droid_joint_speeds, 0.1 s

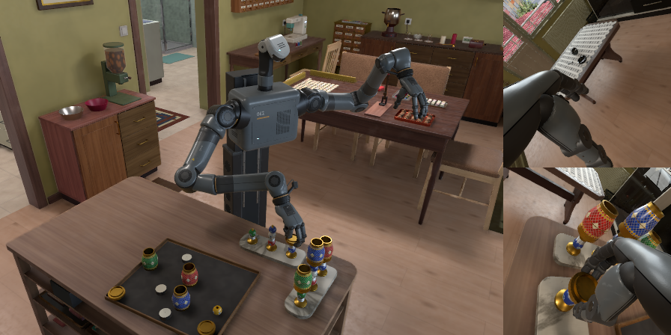R joints 19 48 -41 122 18 -76 57, 538 -158 98, 1 1 -100, 100 3 1, 46, tips 13 15 123, 26 77 124, 6 78 124, -14 43 57. L joints 0 77 47 120 85 -103 20, 422 462 445, 0 0 -100, -100 0 0, 96, tips 17 13 122, 29 -106 123, 6 -107 125, -18 -107 121. Torso joints 674. Camera 1442 -857 1020, -76 43 -49, 49 87 2

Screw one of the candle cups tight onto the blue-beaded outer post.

[0.02, 0.06, 0.02, 0.02, 0.12, 0.07, -0.14, 0.68, -0.028, -0.143, 0.061, 0.010, 0.068, 0.020, 0.000, 0.070, 0.021, 0.000, 0.000, 0.000, 0.00, -0.01, 0.01, 0.00, 0.00, 0.00, 0.00, 0.00, 0.000, 0.000, 0.000, 0.000, 0.000, 0.000, 0.000, 0.000, 0.000, 0.000, 0.000, 0.000, 0.001]
